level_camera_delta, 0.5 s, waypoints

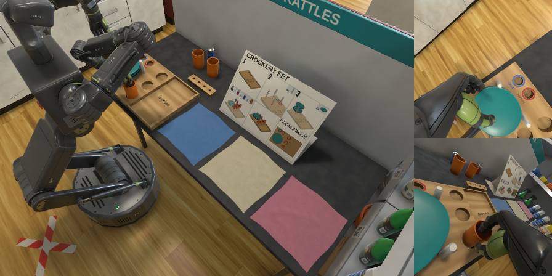R -390 853 903, 9 100 -1, 99 -9 -4, 24, tips 14 27 125, 23 67 125, 7 66 126, -10 41 66, -21 39 59. L -472 785 1135, 50 76 -41, 50 -64 -58, 67, tips 15 -6 125, 21 -88 125, 4 -88 125, -12 -88 122, -27 -90 109. Base. Camera 1753, 0 82 57, 100 0 0

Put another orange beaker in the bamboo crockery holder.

R522449509500500500501t500500500i500500500m500500500r500500499l500500500 L500500500t500501500i500500500r500500500l499500500 B500500500
